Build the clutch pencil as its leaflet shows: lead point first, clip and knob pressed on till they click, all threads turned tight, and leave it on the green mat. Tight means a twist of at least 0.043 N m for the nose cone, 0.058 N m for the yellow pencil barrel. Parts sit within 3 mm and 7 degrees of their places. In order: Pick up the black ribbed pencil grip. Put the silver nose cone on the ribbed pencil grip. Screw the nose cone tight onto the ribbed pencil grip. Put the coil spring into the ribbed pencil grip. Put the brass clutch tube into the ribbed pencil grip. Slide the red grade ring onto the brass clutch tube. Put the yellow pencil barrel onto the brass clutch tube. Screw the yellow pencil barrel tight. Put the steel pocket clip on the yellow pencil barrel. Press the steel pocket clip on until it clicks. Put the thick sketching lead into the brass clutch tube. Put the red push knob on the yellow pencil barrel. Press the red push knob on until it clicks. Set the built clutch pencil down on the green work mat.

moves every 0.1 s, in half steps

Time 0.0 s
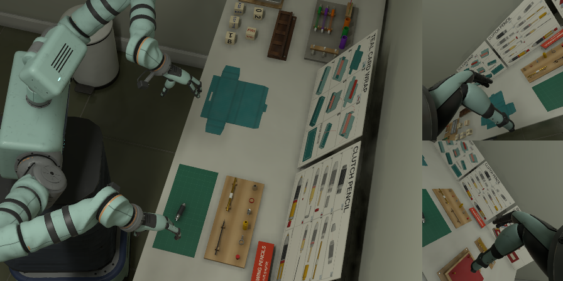C558 R476865406500600500600500503081t513490603i518589604m503590605e384831381 L487865513500600500400500497080t513510603i518411604m503410605e453827587

R498496502 L498498502
B499504494
B496513480
B492525464
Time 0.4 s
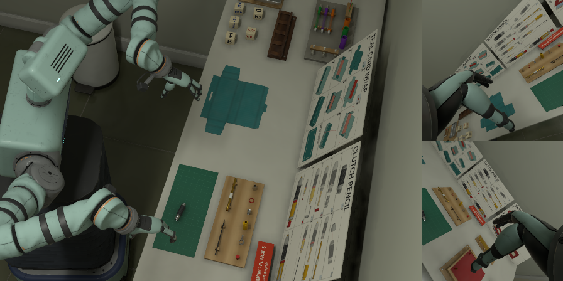C558 R472865404500600501600500499081t513490603i518589604m503590605e380831383 L487865511500600501400500501080t513510603i518411604m503410605e454827587

B490534450
B488540442
L497496508 B488540442
B490535449
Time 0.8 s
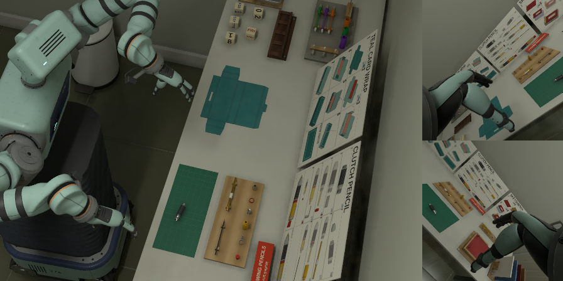C558 R448864409500600500598500482081t513490603i518589604m503590605e355831400 L481864512500600500402500518080t513510603i518411604m503410605e462827590

B493526461
B496514478
hold
hold
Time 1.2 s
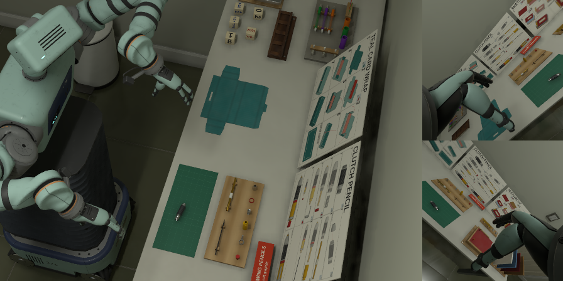C558 R442864409500600500597500476081t513490603i518589604m503590605e346832409 L481865510500600500403500524080t513510603i518411604m503410605e467827589

hold
hold
hold
hold
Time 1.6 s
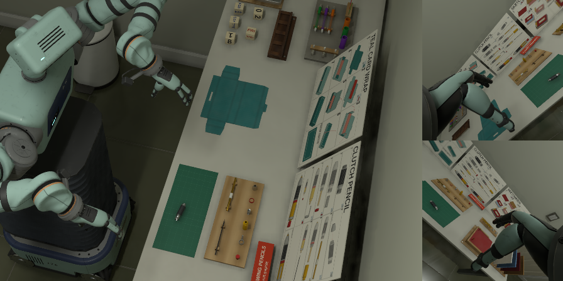C558 R441864409500600500597500476081t513490603i518589604m503590605e346831409 L481864509500600500403500524080t513510603i518411604m503410605e466827589

hold
hold
hold
hold
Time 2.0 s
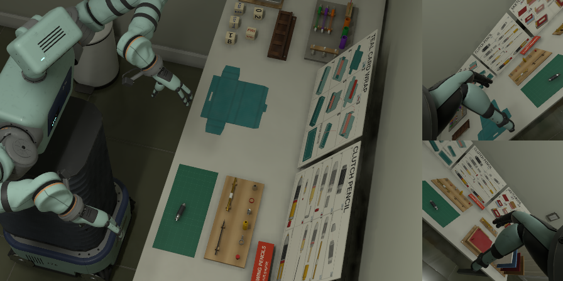C558 R442865408500600500597500476081t513490603i518589604m503590605e346831409 L481865509500600500403500523080t513510603i518411604m503410605e466827589

R500502504 L500504504
R502518502e507506511 L502520502e496504502
R502536500500500502500e508518521 L504538502500500502500e494510501
R502548500e508530521 L504548502e500524500
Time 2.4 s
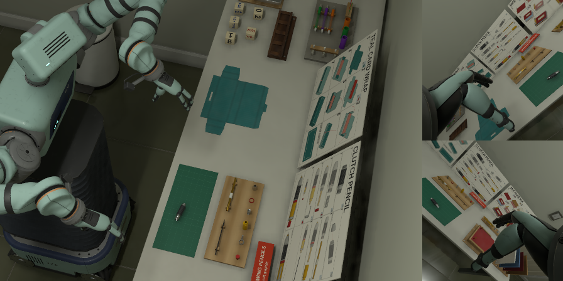C558 R442871408499600500597501476081t513490603i518589604m503590605e346833411 L481871509499600500403499523080t513510603i518411604m503410605e466828590

R504550502e504534519 L502548500e502528498
R500544502500500500500e504538517 L498544502500500500500e504530498
R496536504e504542515 L496536504e504532498
R494532503e504544515 L496532504e504532498
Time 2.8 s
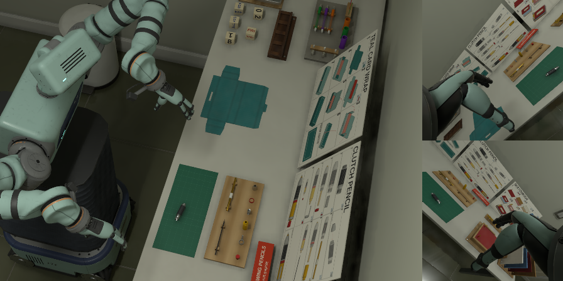C558 R443882408499600500597501476081t513490603i518589604m503590605e347842415 L482882509499600500403499524080t513510603i518411604m503410605e466835590

R494532503e503550510 L496534504e502532498
R496524504500500498500e504560502 L494526503e498530500
R494508503e502554498 L494508503500500498500e494520501
R494496503e502526496 L494494503e492504501
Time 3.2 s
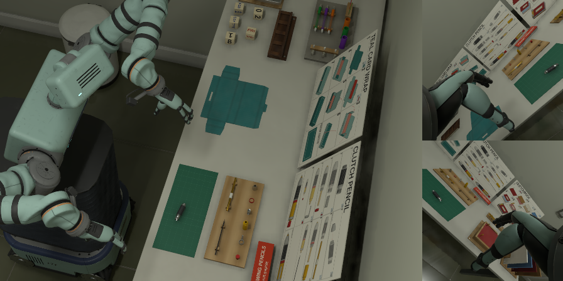C558 R442886408500600500597500476081t513490603i518589604m503590605e346854417 L481887509500600500403499524080t513510603i518411604m503410605e466841590

R494492503
hold
hold
hold
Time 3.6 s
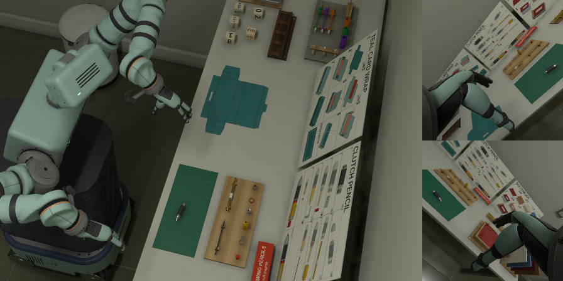C558 R441886408500600500597500476081t513490603i518589604m503590605e346854417 L480886509500600500403500523080t513510603i518411604m503410605e465840590

R502500500498500500500
R502498498496498498500
R503494492493496495500
R508492483487494492500
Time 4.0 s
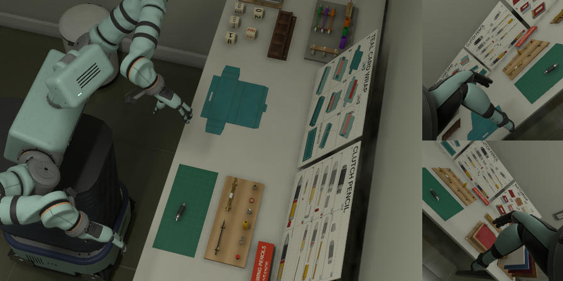C558 R443886406502600496598497479081t513490603i518589604m503590605e346855417 L481886509500600500403500523080t513510603i518411604m503410605e465840590

R515490476481492490500
R522486470473490487500
R526482465467486486500e510506487
R529478459460482483500e510508485
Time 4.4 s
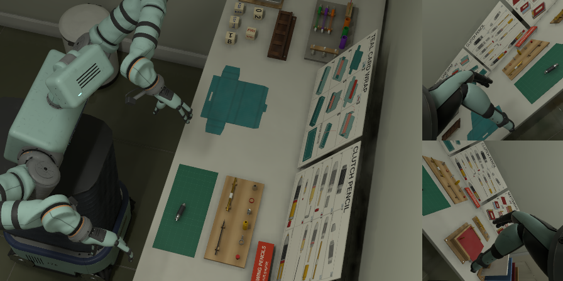C558 R448883398513596476598484490081t513490603i518589604m503590605e347856414 L481886509500600500403500523080t513510603i518411604m503410605e465840590

R531472455454480480500e508512481
R535464456448478480500
R539458456440476479500
R543452461432474480500
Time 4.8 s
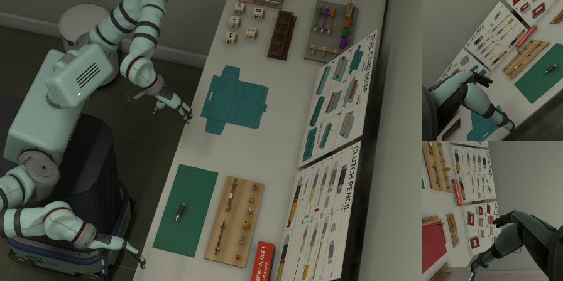C558 R456876388531580448595471513081t513490603i518589604m503590605e349860410 L481886509500600500403500523080t513510603i518411604m503410605e465840590

R544444469426470479500
R545438479420468480500
R545436493412466480500
R545434509404464481500
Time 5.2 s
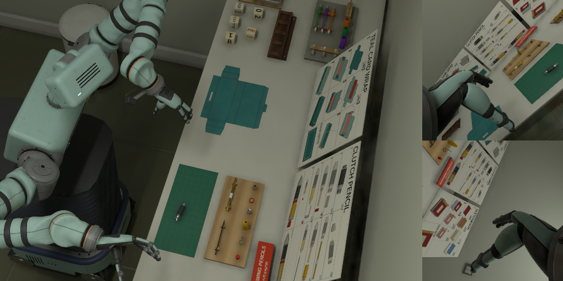C558 R469860382559525424581481556081t513490603i518589604m503590605e352864405 L481886509500600500403500523080t513510603i518411604m503410605e465840590

R543436525397464482500
R543444543393464483500
R541452561387462485500
R535466577383462484500
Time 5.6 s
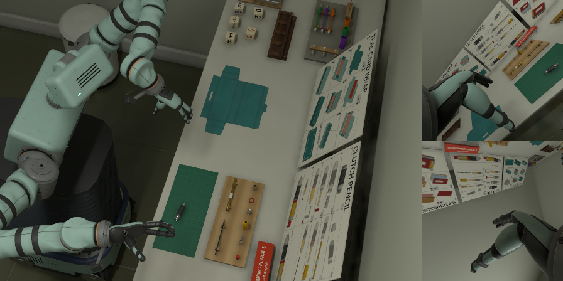C558 R478848391576468444564522574081t513490603i518589604m503590605e358868400 L481886509500600500403500523080t513510603i518411604m503410605e465840590

R532486588379462484500
R527508596375460483500
R523530597375458485500e551518476
R517550595377458487500e553516478
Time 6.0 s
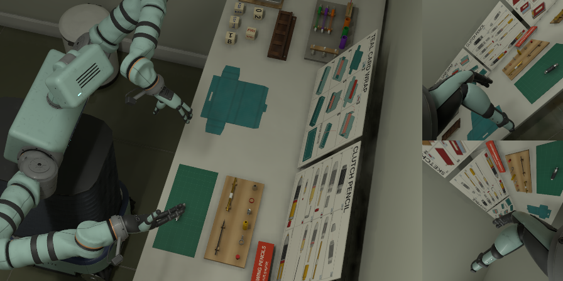C558 R484849414576437517551574544081t513490603i518589604m503590605e366871395 L481886509500600500403500523080t513510603i518411604m503410605e465840590

R512570584379456488500e552510482
R508584567380454490500e554508484
R505592547386456493500
R503594527390458497500
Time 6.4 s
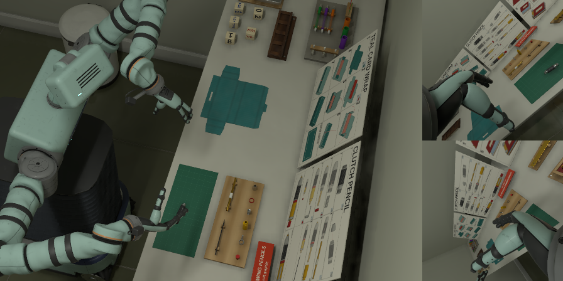C558 R486869430554479582553583486081t513490603i518589604m503590605e376873392 L481886509500600500403500523080t513510603i518411604m503410605e465840590

R503590506395462502500
R504582486401464504500
R506572470407468507500
R507558459414474508500e548500500
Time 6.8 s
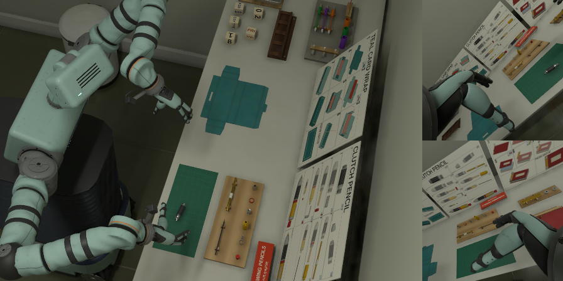C558 R487892426526553581563554444081t513490603i518589604m503590605e387874391 L481886509500600500403500523080t513510603i518411604m503410605e465840590

R506544452420478511500e544494503
R506532448426482511500
R506520446432488512500
R506508448440492513500
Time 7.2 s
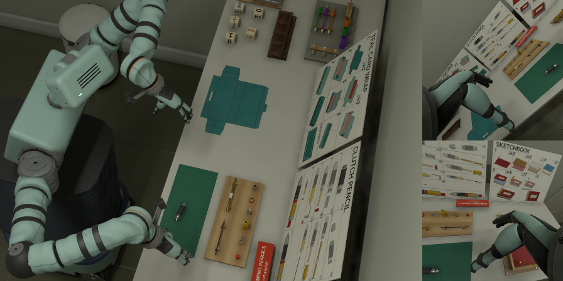C558 R488901413512589545567526431081t513490603i518589604m503590605e394873391 L481886509500600500403500523080t513510603i518411604m503410605e465840590

R505498454446494512500
R505494460454496511500
R504490466461498509500e530502504
R501488472467500508500e528504503
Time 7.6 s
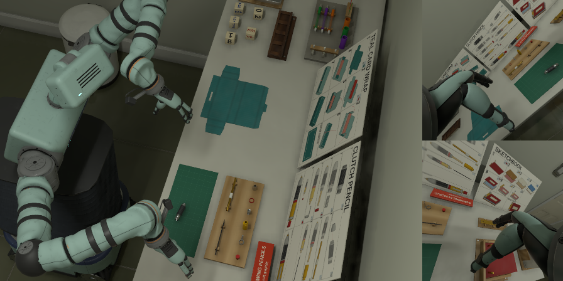C558 R489900403503599514568508427081t513490603i518589604m503590605e400872392 L481886509500600500403500523080t513510603i518411604m503410605e465840590

R501488478473500507500
R502488484481500504500
R501488490488500503500
R498492496492500501500
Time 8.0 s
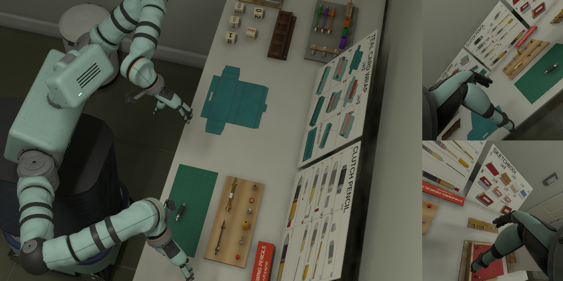C558 R489899399500600501568501427081t513490603i518589604m503590605e403872393 L481886509500600500403500523080t513510603i518411604m503410605e465840590

hold
R498496502498500500500
hold
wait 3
R498494504
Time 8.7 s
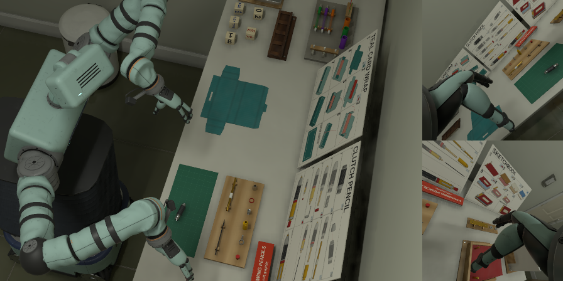C558 R489899399500600500568500427081t513490603i518589604m503590605e403872393 L481886509500600500403500523080t513510603i518411604m503410605e465840590

R497492506
hold
R498496504
hold
hold
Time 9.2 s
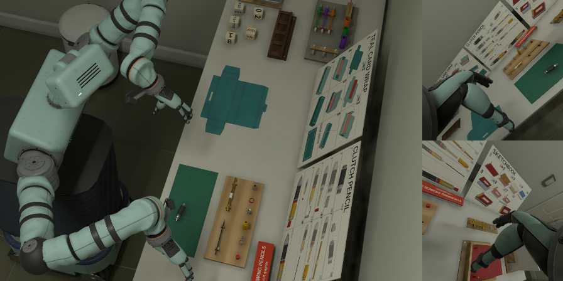C558 R489898399500600500568500427081t513490603i518589604m503590605e403871393 L481886509500600500403500523080t513510603i518411604m503410605e465840590

L498500496t500497501i500503501m500503500
L499506488498502500500t500492501i500509501m500509500
L503514474t500488501i500511501m500512500
L505522460500504500500t500488500i500512500m500512500
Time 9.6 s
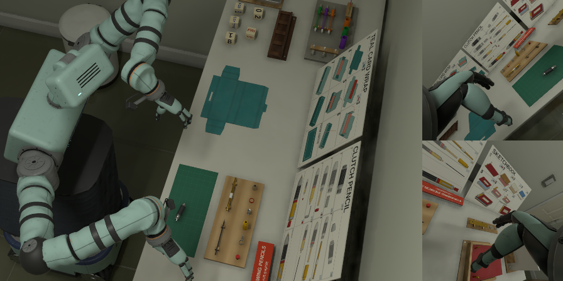C558 R489898399500600500568500427081t513490603i518589604m503590605e403871393 L481888506500600500403500524072t513503605i518419606m503418605e466840587

L507530442500506500500t500489500i500511500m500512500
L508538428500508500500t500489500i500511500m500512500
L510548417498508498500t500487500i500511500m500512500
L511554407498508498500t500488500i500511500m500511500
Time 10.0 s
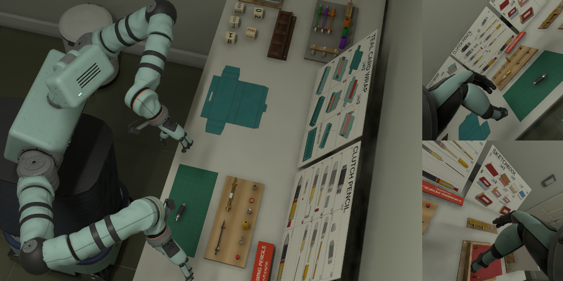C558 R489898399500600500568500427081t513490603i518589604m503590605e403871393 L484899487500600501405499530040t513488605i518434606m503434605e471844571

L512556403498510500500t500492499i500505499m500502499
L511558405496510500500t500501500i500502500m500501500
L510562415496508498500t500498500i500502500m500503500
L508566428496508498500t501490499i500508499m500505500
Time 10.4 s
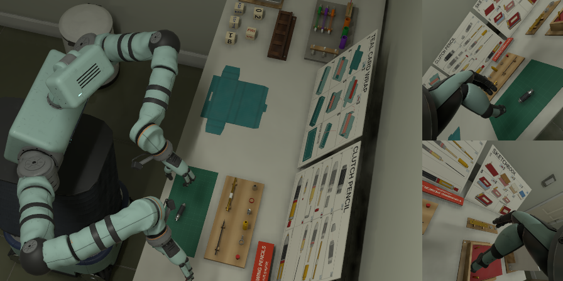C558 R489898399500600500568500427081t513490603i518589604m503590605e403871393 L487911469499600501406499535033t513484604i518438605m503437605e474855551

L506570448t500499500i500502500m500501500
L504570468498504500500t500493499i500505499m500503499
L502560486t499503500i500497500m500500501
L500550496i500498500m500501500
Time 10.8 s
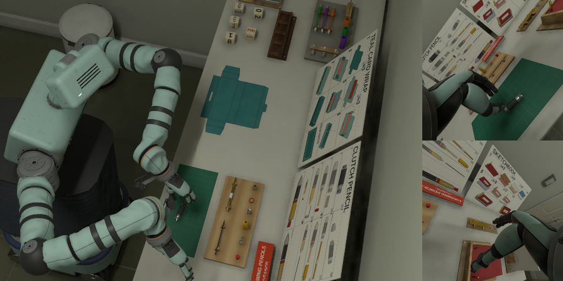C558 R489898399500600500568500427081t513490603i518589604m503590605e403871393 L488926460499600501408499538023t513478604i518443605m504441605e476865543

L498534500
L498518502
L500508502
hold
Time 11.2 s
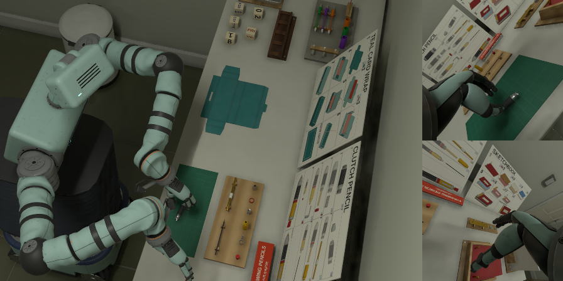C558 R489898399500600500568500427081t513490603i518589604m503590605e403871393 L488932460499600500408499538027t512481604i518441605m504441605e476868542

hold
L498496504
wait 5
L498494504
L497494506
hold
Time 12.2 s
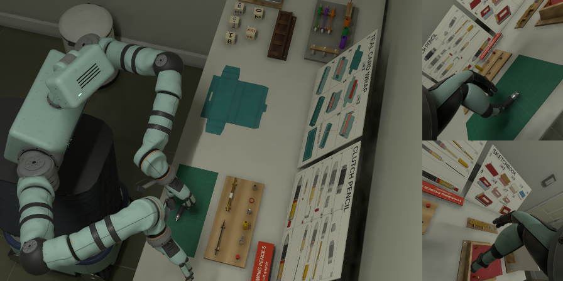C558 R489898399500600500568500427081t513490603i518589604m503590605e403871393 L488931460499600500408499538027t512481604i518441605m504441605e477868542

hold
L498502502
L498512502
L500524500
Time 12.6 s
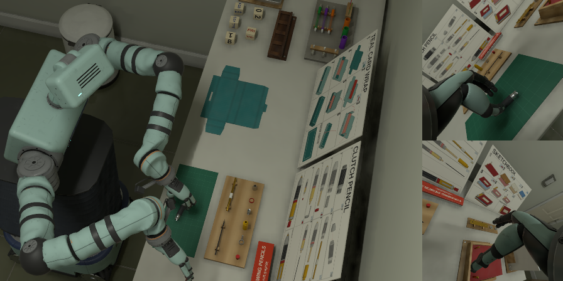C558 R489898399500600500568500427081t513490603i518589604m503590605e403871393 L488933460499600500408499538027t512481604i518441605m504441605e477869542

L500532500500500498500
L500532502
L498526502
L498518502
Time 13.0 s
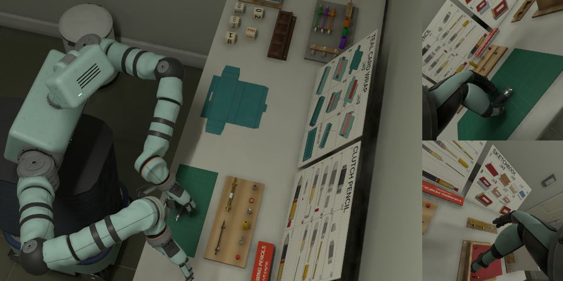C558 R489898399500600500568500427081t513490603i518589604m503590605e403871393 L488940460500600500408500538027t512481604i518441605m504441605e477873540

L500512502
L500506504
L498500504
hold
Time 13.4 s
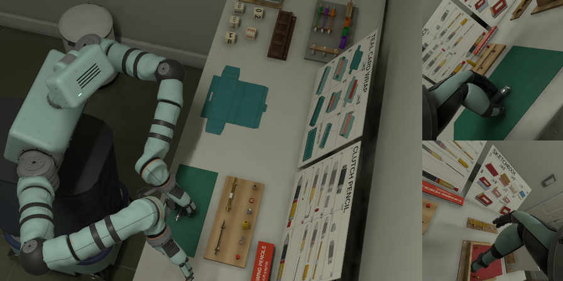C558 R489898399500600500568500427081t513490603i518589604m503590605e403871393 L488942460500600500408500538027t512481604i518441605m504441605e478874540

hold
Lt500496500i500504500m500504500
hold
Lm500504500
Lt500497500i500504500m500505500
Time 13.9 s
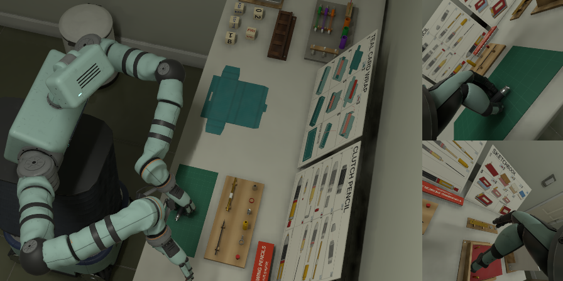C558 R489898399500600500568500427081t513490603i518589604m503590605e403871393 L488942460500600500408500538020t513477604i518444605m504444605e478874540

Lt500497500
Li500504500m500505500
Lt500497500i500504500m500505500
Lt500497500i500504500m500505500
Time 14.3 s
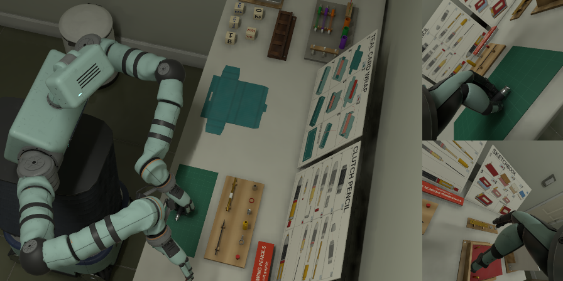C558 R489898399500600500568500427081t513490603i518589604m503590605e403871393 L488942460500600500408500538014t513475604i518448605m504449605e478874540

Lt500501500i500504500m500499500
Lt500498499i500501499m500501499
Lt501493498i500502499m500502499
Lt501490498i500503499m500503499
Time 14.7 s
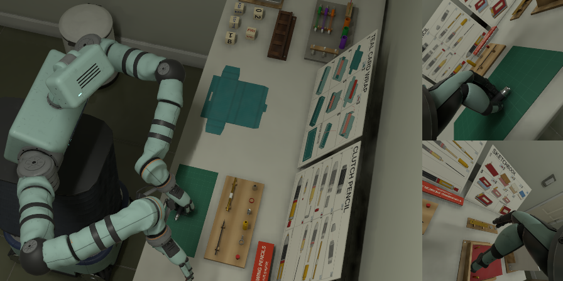C558 R489898399500600500568500427081t513490603i518589604m503590605e403871393 L488942460500600500408500538013t513476604i518450605m503450605e478874540

Lt501492498
Li500504499m500504499
hold
hold
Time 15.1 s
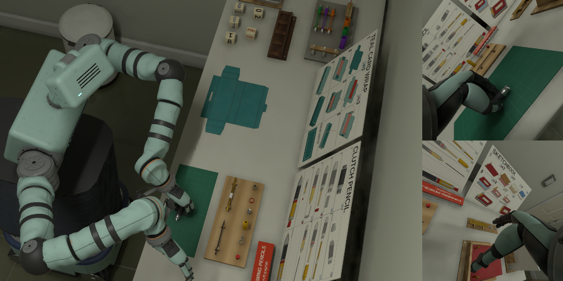C558 R489898399500600500568500427081t513490603i518589604m503590605e403871393 L488942460500600500408500538012t513474604i518450605m503450606e478874540

L498492502t501488496i499508497m500505497
L498486502t501481493i499512495m501507496
L500476502
L500466502
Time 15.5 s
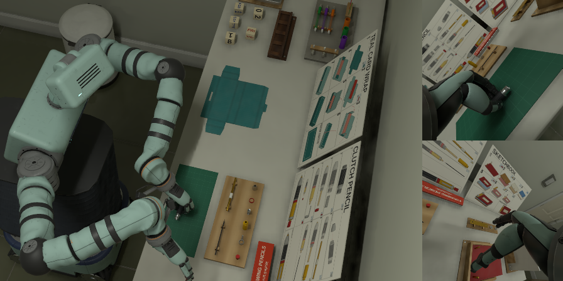C558 R489898399500600500568500427081t513490603i518589604m503590605e403871393 L488940460500600500408500538010t513473604i518451605m504451605e477873540

L498458504m500507497
L498458504
L500468502
L500478502
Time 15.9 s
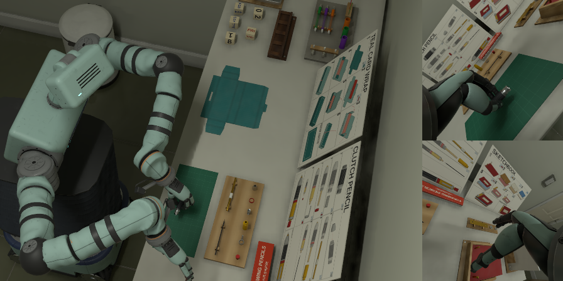C558 R489898399500600500568500427081t513490603i518589604m503590605e403871393 L488932460500600500408500538010t513473604i518451605m504451605e477869542

L498488502
hold
hold
hold
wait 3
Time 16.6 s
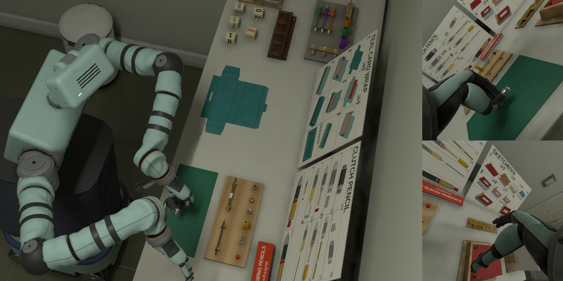C558 R489898399500600500568500427081t513490603i518589604m503590605e403871393 L488931460500600500408500538010t513473604i518451605m504451605e476868542

Rt500505501i500495501m500494500 L499494508498508496500
Rt500511501i500489501m500489500 L499490512497520490500
R503496508t500511501i500488501m500488500 L500484520498534484500
R508498517500498500500t500513500i500488500m500488500 L501480528499546478500
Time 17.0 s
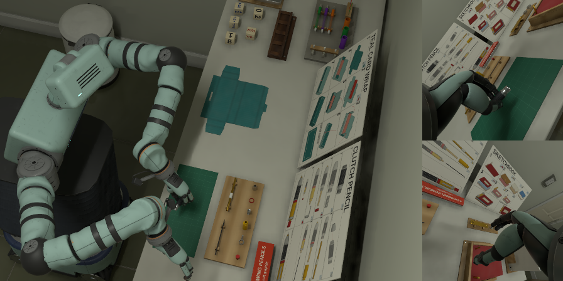C558 R489898399500600500568500427069t513499605i518579606m503580605e404871393 L488930462507600499415507552010t513473604i518451605m504451605e479868547

R517502530500494500500t500512500i500489500m500488500 L502478534497554473500
R525508543500490500500t500512500i500489500m500488500 L502480534497558473500
R538512557500486500500t500513500i500489500m500488500 L500480534501558472500
R546514570500484500500t500503500i500499500m500499500 L500480534506556470500
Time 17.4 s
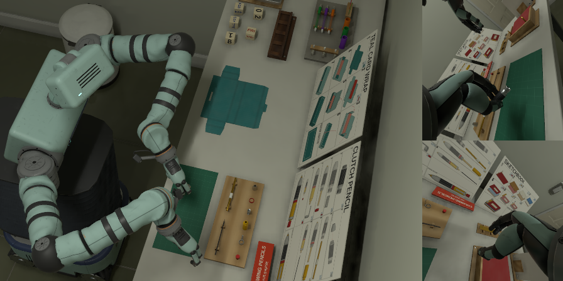C558 R495900408500600500573500432041t513512605i518566606m504566605e410872395 L489926469526596491447522582010t513473604i518451605m504451605e485870563

R553516581500482500500t501514498i500492499m500496499 L502478532508554469500
R560520590500480498500t500501500i500495500m500496500 L502478532510554467500e503496557
R563522596500478498500t500503500i500495500m500495500 L500480534512554465500e498490552
R563520596500476498500t500501500i500498500m500499500 L500480534514552465500e494484550
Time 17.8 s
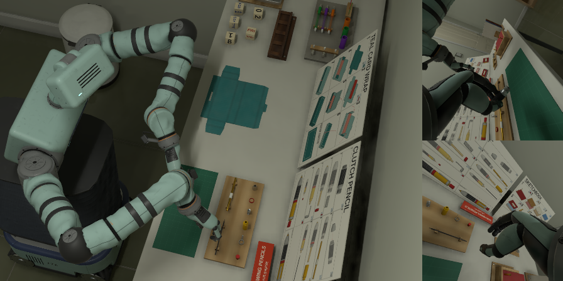C558 R510906430499600500584501446029t513518604i518560605m504561605e425873402 L491921477547586482497522597010t513473604i518451605m504451605e485869576

R563520596500478498500t501515497i500490498m500496499 L502480534518550464500
R565522596500478498500t499500500i500500499m500499500 L502480532521548462500
R565520596500478498500i500502500 L500480532523544462500
R563520596500478498500t499493501 L500480532525544461500
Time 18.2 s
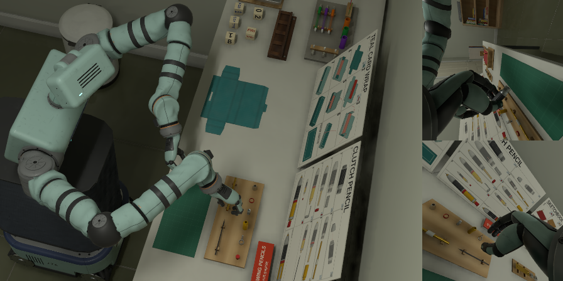C558 R525912451499600500592501460025t513521604i518558605m504560605e441876414 L492916483563574475536501593010t513473604i518451605m504451605e482862584

R563520596500476498500e568530574 L500480532527542459500
R563520596500476498500e563534580 L500480532529540459500
R563522594500478498500e556524589 L502480530533536458500t503482494m500508497
R562522590500480496500e546514592 L502480530533534456500
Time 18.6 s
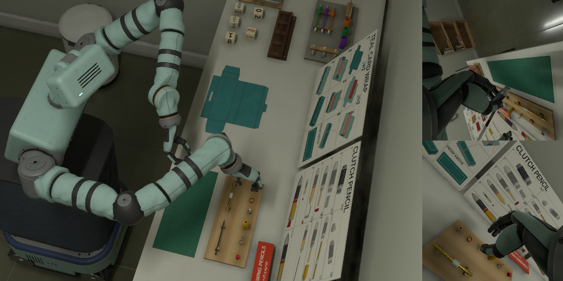C558 R539917472498600500597502477028t512519604i518559605m504560605e455881432 L493912490576558469556467576010t513473604i518451605m503451605e475851587

R548528572500482496500 L500480530533532458500
R532538550500486496500 L499482528531528461500
R517544524 L500488520524520471500
R505544507 L499492512516512480500
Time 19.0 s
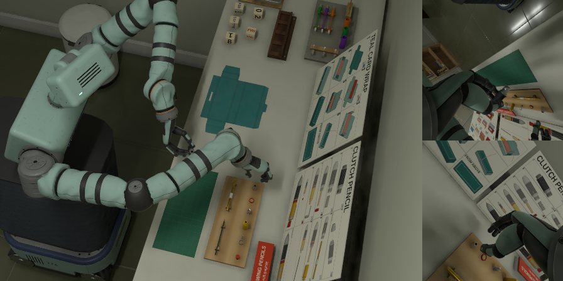C558 R546926482499600500599501484028t512519604i518559605m504560605e460886444 L494909495582544464557439555010t514474604i518451605m503452605e470845589

R500532500
R498518498 L498496500502502496500t501481493
hold
R496500500
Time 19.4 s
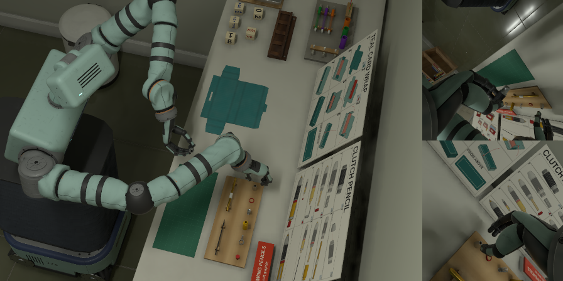C558 R546930482500600500599500484028t512519604i518559605m504560605e460889443 L494909496583542464556436553010t514473604i518451605m503452605e470845589

hold
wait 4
Lt500481493
hold
R496496498 L496498500
